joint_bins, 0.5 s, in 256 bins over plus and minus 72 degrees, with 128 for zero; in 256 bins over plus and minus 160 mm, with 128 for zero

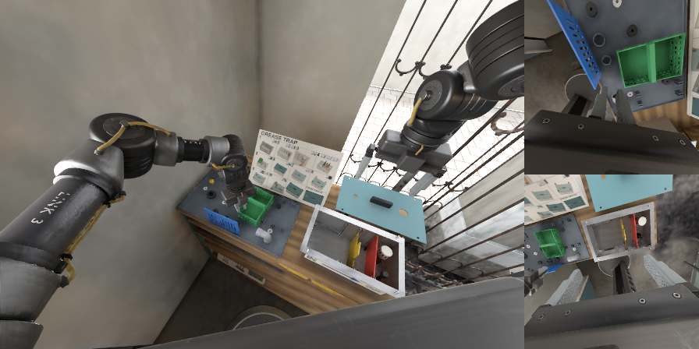R joints 145 54 -126 138 -75 28 -156, 360 -350 461, 0 0 -100, -58 -81 0, 110. L joints 89 -3 -117 78 -63 4 15, 518 14 180, 0 0 -100, 38 -92 0, 16. Torso joints 924. Base. Camera 129 -11 798, 66 -10 -74, -15 -99 0

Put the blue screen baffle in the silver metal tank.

128 128 128 128 128 128 129 255 128 128 128 128 128 128 128 37 128 128 128 131
